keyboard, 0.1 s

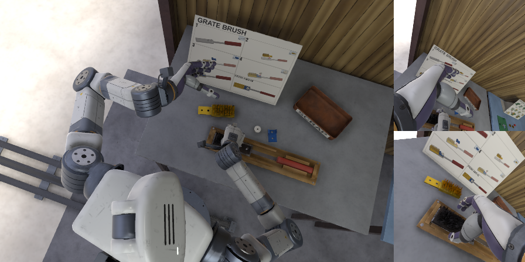R 133 1233 288, 0 100 0, 32 0 95, 70, tips 15 5 125, 24 89 126, 7 90 125, -10 40 67, -22 39 60. L 55 849 380, 94 35 -4, 6 -27 -96, 96, tips 15 12 123, 21 -106 124, 4 -106 125, -13 -107 122, -28 -104 102. Base. Camera 1300, 1 97 26, 100 -1 0

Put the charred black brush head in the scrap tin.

R> f9
